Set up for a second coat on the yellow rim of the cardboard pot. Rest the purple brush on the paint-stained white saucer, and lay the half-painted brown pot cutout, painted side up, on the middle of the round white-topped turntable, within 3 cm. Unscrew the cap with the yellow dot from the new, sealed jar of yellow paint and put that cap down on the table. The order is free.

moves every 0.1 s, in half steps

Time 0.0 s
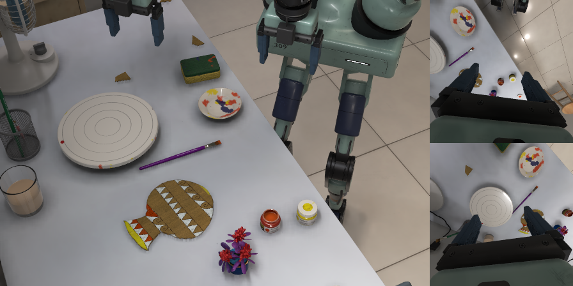C549 R446724525500600500594500466094e485661589 L526724500500600500594500466094e588661541

hold
R502510485497504501500
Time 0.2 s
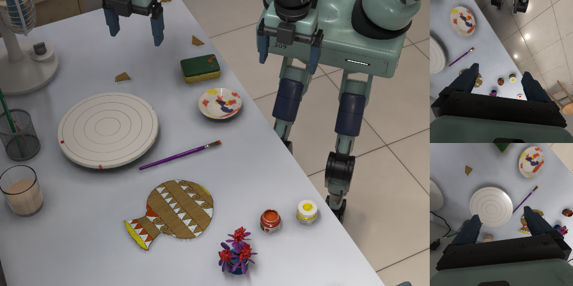C549 R446724525500600500594500466094e485661589 L526724500500600500594500466094e588661541

R502528460491508504500
R507550428484512507500
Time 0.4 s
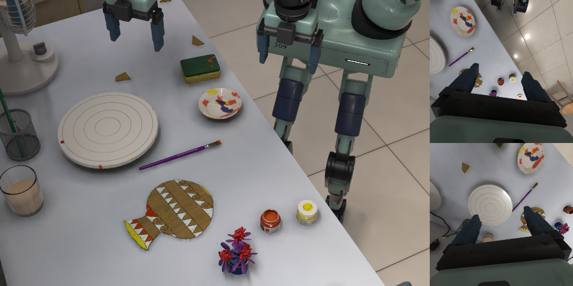C549 R446727521499600497593500463094e485662588 L526724500500600500594500466094e588661541

R508566405479516509500
R510574390478520510500
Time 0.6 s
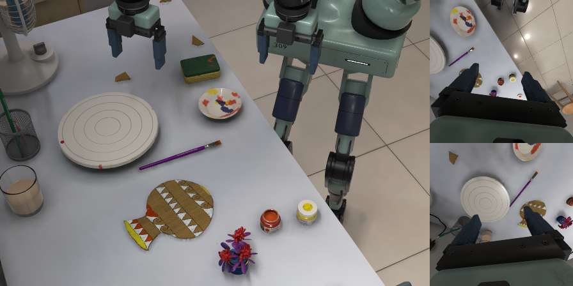C549 R447733512496599491591500459094e484664584 L526724500500600500594500466094e588661541

R507576387477522512500
R506576384477522512500
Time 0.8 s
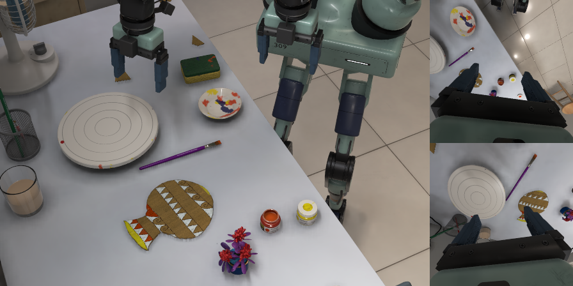C549 R448740502491598485588501452094e484666579 L526724500500600500594500466094e588661541

R506576384476522514500
R505576386476522514500
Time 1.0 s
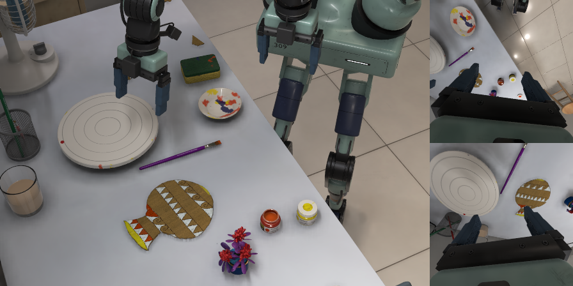C549 R448747492486597479584500447094e484670573 L526724500500600500594500466094e588661541

R507578387475522516500
R505576386477522517500
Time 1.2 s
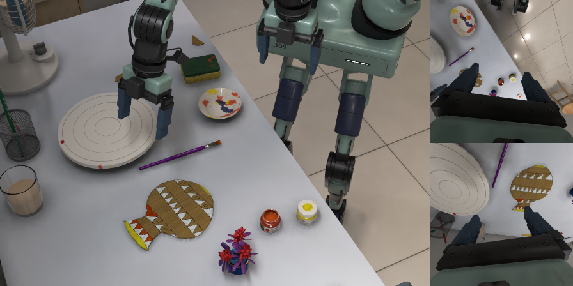C549 R449754482480594473581500441094e486674566 L526724500500600500594500466094e588661541

R505576386478522518500
R505576386478522518500
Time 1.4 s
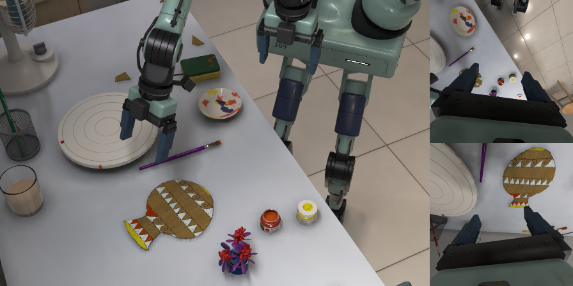C549 R449761472474591469577500436094e488680559 L526724500500600500594500466094e588661541

R506576388478522518500
R506578393480520519500
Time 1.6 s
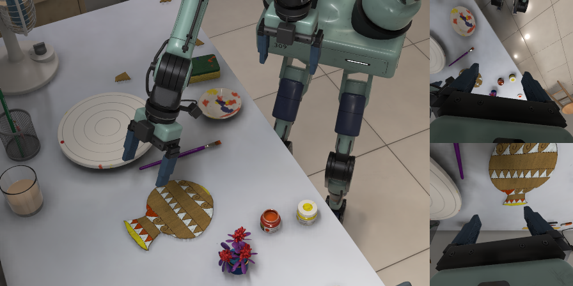C549 R450767462467588466572500431094e492687551 L526724500500600500594500466094e588661541

R504580401482520520500
R502580416483518518500
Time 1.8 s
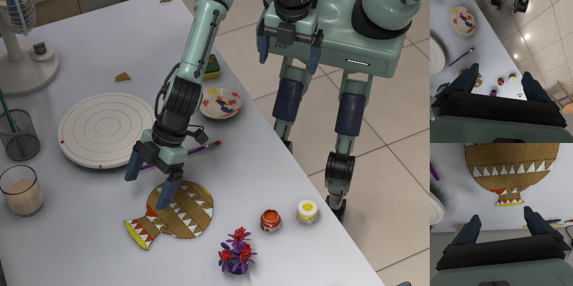C549 R450775454460584463568500426094e496697543 L526724500500600500594500466094e588661541

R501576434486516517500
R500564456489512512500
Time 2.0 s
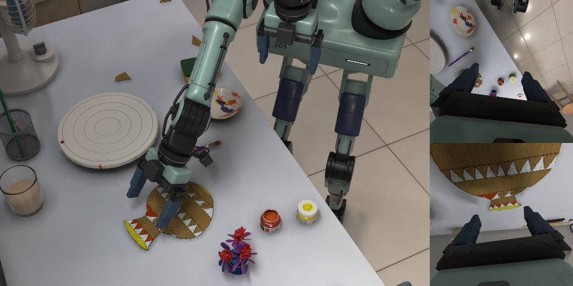C549 R451781448454580462564500423094e499707539 L526724500500600500594500466094e588661541

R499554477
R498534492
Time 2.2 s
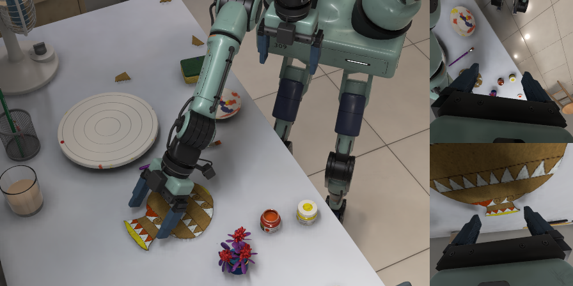C549 R451785446452579462563500422094e501714536 L526724500500600500594500466094e588661541

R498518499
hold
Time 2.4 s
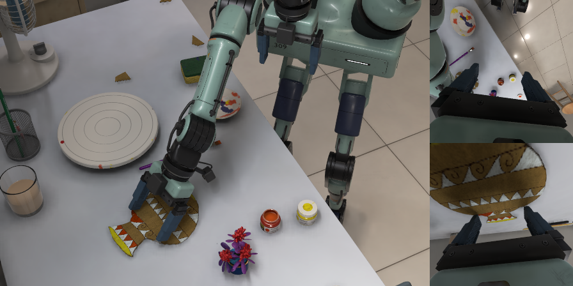C549 R450787446452579461563500422094e501716536 L526724500500600500594500466094e588661541

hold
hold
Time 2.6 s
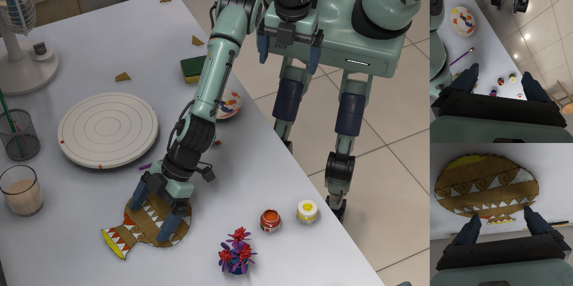C549 R450787446452579461563500422094e501716536 L526724500500600500594500466094e588661541

R501498498 L500498500
R500484496e503482495 L499486497e499484497
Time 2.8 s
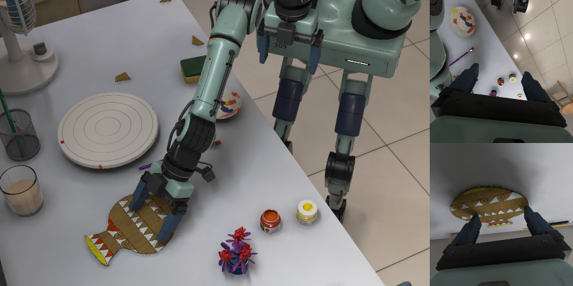C549 R450787446452579461563500422094e501716536 L526724500500600500594500466094e588661541

R499464493e505452487 L498466496e501462494
R496444491499500502500e507418479 L497448494e503438490
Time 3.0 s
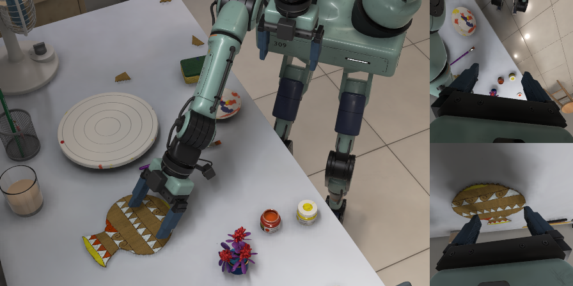C549 R451783446452579461563500422094e502713535 L525720500500600500594500466094e588659541

R495444493e510400474 L497446494500500500500e504426489
R498458499e515404469 L499456497e507430488
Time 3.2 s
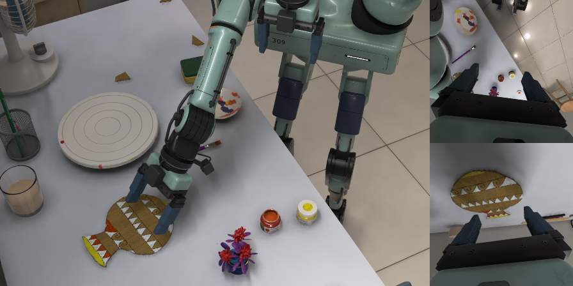C549 R450778445452578461563500422094e502705533 L525715499500600499594500466094e588653540

R503476506e518428476 L501474505e507448492
R505498512501500498500e517462487 L504492509
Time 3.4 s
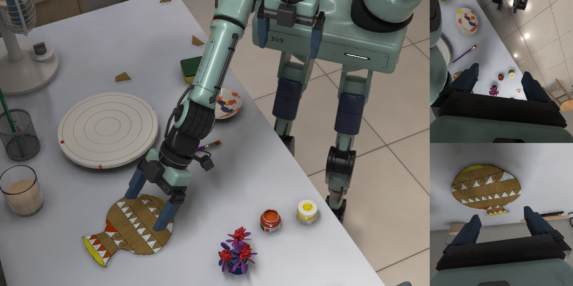C549 R450775445452578461563500422094e504697530 L525713499500600500594500466094e589647539

hold
R502502508
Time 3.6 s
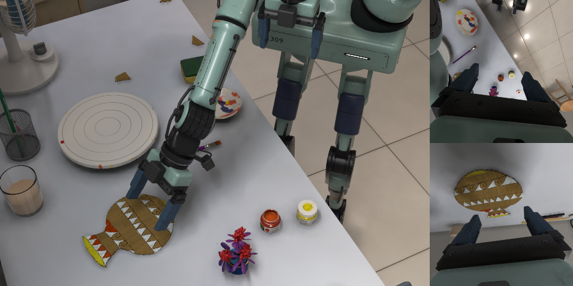C549 R450777446452579461563500422094e505695530 L526713500500600500594500466094e589646539

hold
hold
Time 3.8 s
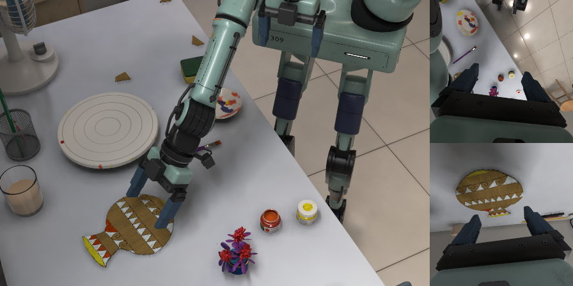C549 R451776447452579461563499422094e505695530 L526713500500600500594500466094e589646539

hold
R491514504502500501500
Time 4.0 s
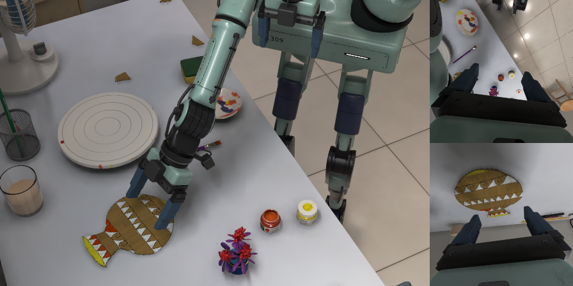C549 R450776446452579461563500422094e505695530 L526713500500600500594500466094e589646539

R482530511
R479542513
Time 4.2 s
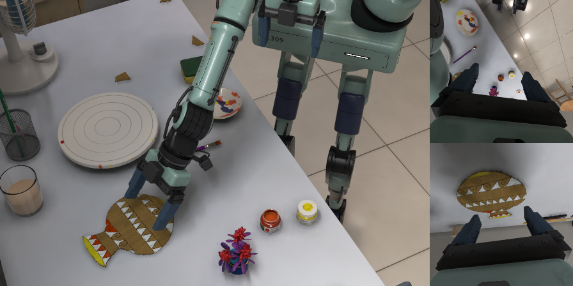C549 R449778447452579462563500422094e504696530 L526713500500600500594500466094e589646539

R481542510
R488536505
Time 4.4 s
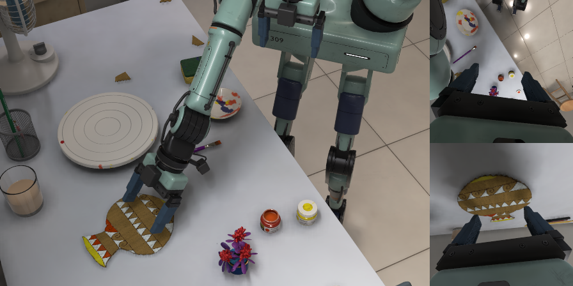C549 R447783448452579462563500422094e503699529 L526713500500600500594500466094e589646539

R493528505 L500500500
R499518502
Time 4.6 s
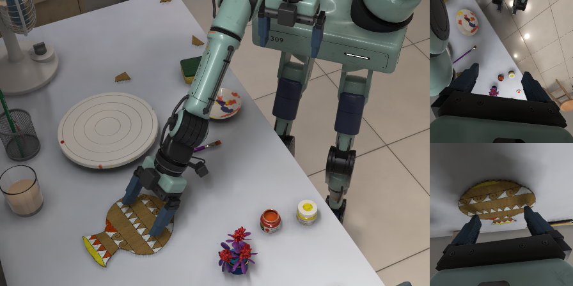C549 R447786449452579462563500422094e503701529 L526713500500600500594500466094e589646539

R500506500
hold
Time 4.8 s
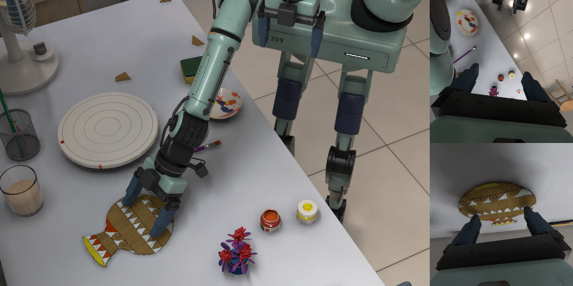C549 R447786449452579462563500422094e503701529 L526713500500600500594500466094e589646539

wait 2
R500502500
R500506500
R500510500
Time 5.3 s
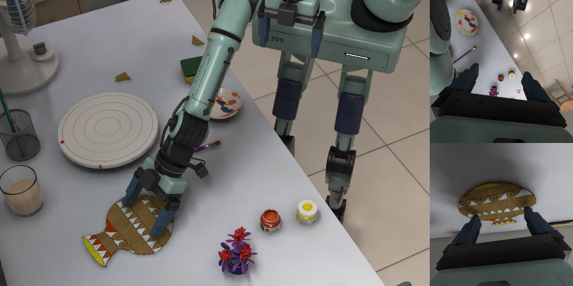C549 R447787449452579462563500422094e503702529 L526713500500600500594500466094e589646539

R500512500
R500512500
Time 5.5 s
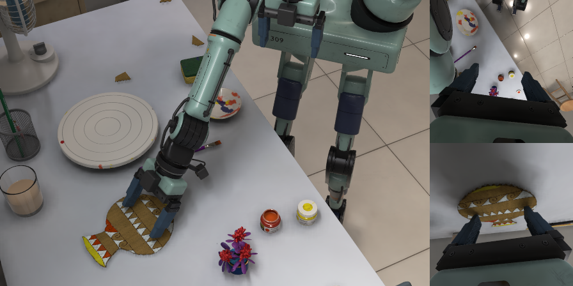C549 R447788449452579462563500422094e503703529 L526713500500600500594500466094e589646539

R500512500
R500510500
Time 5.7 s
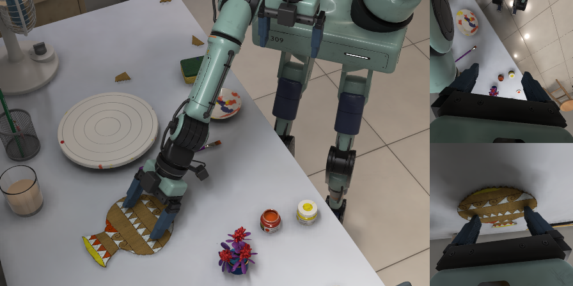C549 R447788449452579461563500422094e503703529 L526713500500600500594500466094e589646539

R500500500
hold
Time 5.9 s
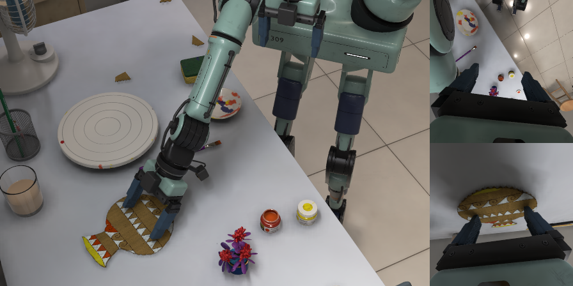C549 R447788449452578461563500422094e503703529 L526713500500600500594500466094e589646539

hold
hold
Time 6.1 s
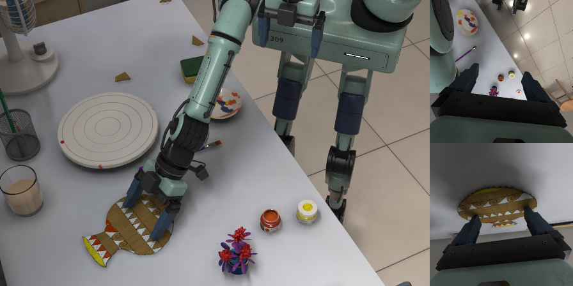C549 R447788449452579461563500422094e503703529 L526713500500600500594500466094e589646539

hold
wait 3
Re484498504
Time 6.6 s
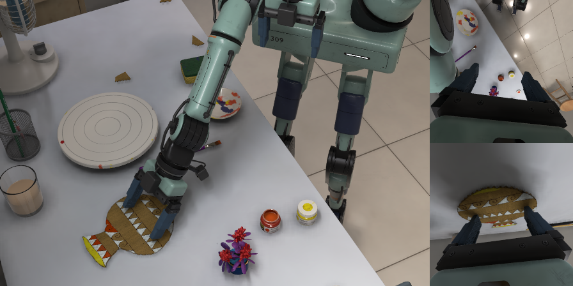C549 R447788449452579461563500422094e503703529 L526713500500600500594500466094e589646539

hold
Re472494509
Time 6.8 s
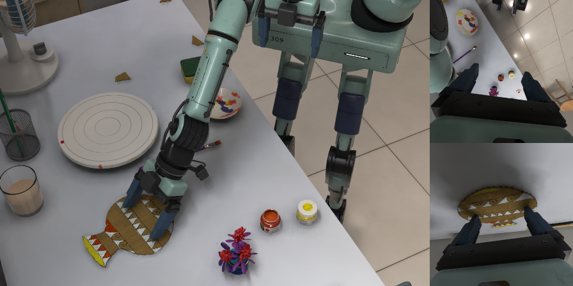C549 R447788449452579462563500422094e501703529 L526713500500600500594500466094e589646539

hold
Re472496509
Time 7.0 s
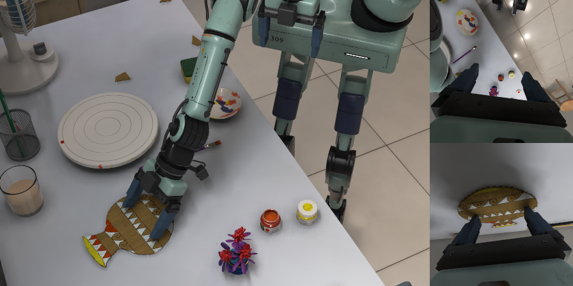C549 R447788449452579462563500422094e499702530 L526713500500600500594500466094e589646539

R500502500
R501504503
